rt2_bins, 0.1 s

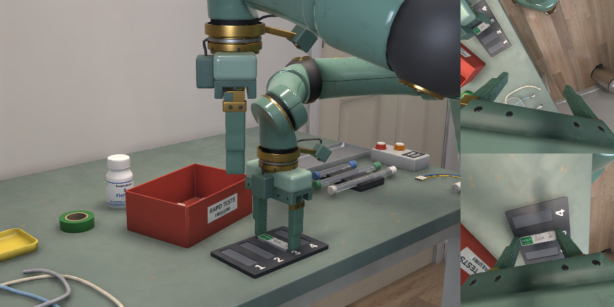R 465 -94 20, 0 0 -100, -64 77 0, 69. L 538 142 237, 0 0 -100, 0 100 0, 110. Camera 546 891 449, 0 -96 -28, -100 0 0

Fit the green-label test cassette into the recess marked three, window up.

0 128 128 128 127 127 128 72 128 128 128 128 128 128 0
